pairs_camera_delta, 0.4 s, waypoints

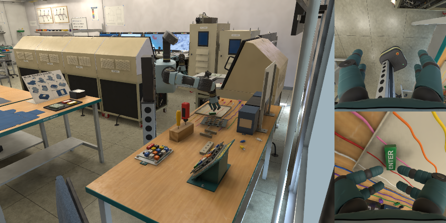R 404 -6 1928, 22 90 38, -19 -34 92, 23, tips 19 -20 109, 19 20 109, -19 20 109, -19 -20 109. L 148 -345 2388, 1 94 35, 87 17 -47, 112, tips 19 66 131, 19 -66 131, -19 -66 131, -19 66 131. Base. Camera 703, -1 -94 -35

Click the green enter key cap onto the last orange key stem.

R: position x=-1 y=+19 z=+9 rotation rx=-0.1 ry=-0.5 rz=-0.1 grip=-10 thumb thumb_x=+0 thumb_y=+5 thumb_z=+0 index index_x=+0 index_y=-5 index_z=+0 middle middle_x=+0 middle_y=-5 middle_z=+0 ring ring_x=+0 ring_y=+5 ring_z=+0 | L: position x=+0 y=+0 z=+0 | base forward=+0 left=+0 turn_left=+0.0
